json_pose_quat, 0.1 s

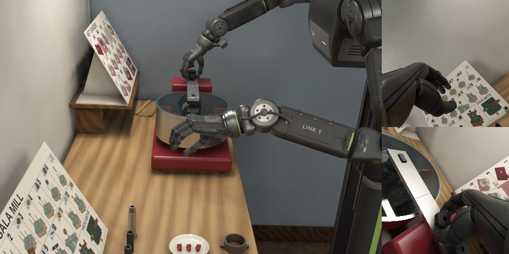R 451 -406 244, -2 -2 -100, 92 39 -3, 31, tips 11 18 103, 21 63 105, 5 62 105, -8 33 49, -18 34 44. L 501 309 304, 57 0 -82, -82 0 -57, 22, tips 12 -22 104, 18 -57 106, 3 -57 106, -11 -58 102, -23 -59 92. Base. Camera 528 1307 795, -4 -91 -40, -100 3 5
{"right": {"position": [0.451, -0.406, 0.244], "rotation": [0.005, -0.551, -0.835, 0.013], "gripper": 0.031, "thumb": [0.011, 0.018, 0.103], "index": [0.021, 0.063, 0.105], "middle": [0.005, 0.062, 0.105], "ring": [-0.008, 0.033, 0.049], "little": [-0.018, 0.034, 0.044]}, "left": {"position": [0.501, 0.309, 0.304], "rotation": [0.214, -0.674, 0.675, -0.212], "gripper": 0.022, "thumb": [0.012, -0.022, 0.104], "index": [0.018, -0.057, 0.106], "middle": [0.003, -0.057, 0.106], "ring": [-0.011, -0.058, 0.102], "little": [-0.023, -0.059, 0.092]}, "base": [0.000, 0.000, 0.000]}

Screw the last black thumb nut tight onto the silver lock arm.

{"right": {"position": [0.452, -0.406, 0.246], "rotation": [0.000, -0.332, -0.943, 0.004], "index": [0.021, 0.062, 0.105], "little": [-0.018, 0.034, 0.043]}, "left": {"index": [0.018, -0.056, 0.106]}}
